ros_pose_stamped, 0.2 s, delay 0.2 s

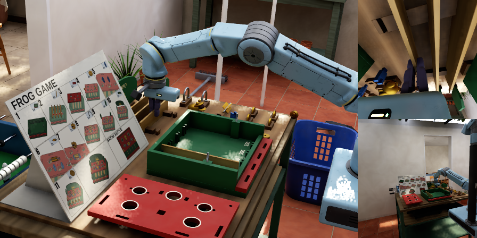R 738 36 49, 0 0 -100, 100 -1 0, 5. Camera 147 1438 730, 31 -85 -42, -93 -36 5
pose: {position: {x: 0.7378, y: 0.0365, z: 0.0495}, orientation: {x: -0.710, y: -0.705, z: 0.001, w: 0.001}}
gripper: {position: 0.0047}

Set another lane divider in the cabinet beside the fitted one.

pose: {position: {x: 0.7357, y: 0.0383, z: 0.0837}, orientation: {x: -0.707, y: -0.707, z: 0.001, w: 0.001}}
gripper: {position: 0.0000}
